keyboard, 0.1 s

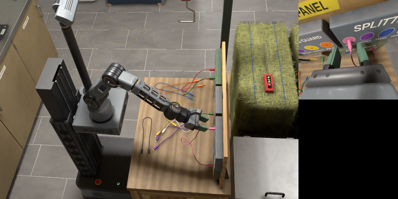R 127 1532 989, 84 52 -13, -16 0 -99, 46. Base. Camera 1812, -8 79 60, 99 10 0

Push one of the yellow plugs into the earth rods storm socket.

> a14 r1 w12 e2 j1
